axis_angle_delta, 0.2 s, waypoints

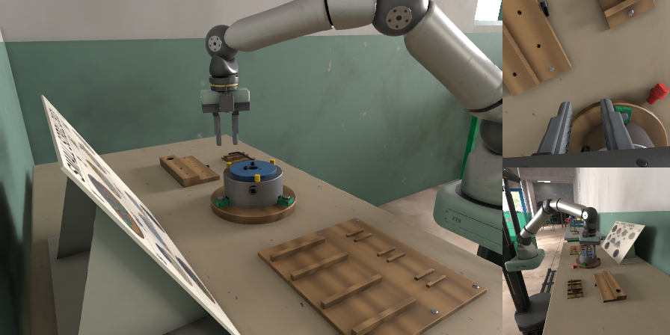R 541 -387 114, 0 0 -100, -93 36 0, 29. Camera 905 367 348, -47 -82 -35, -86 50 -2

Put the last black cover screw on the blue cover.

position: -0.1 -3.4 -0.9; rotation: -0.01 -0.01 1.00 25.8
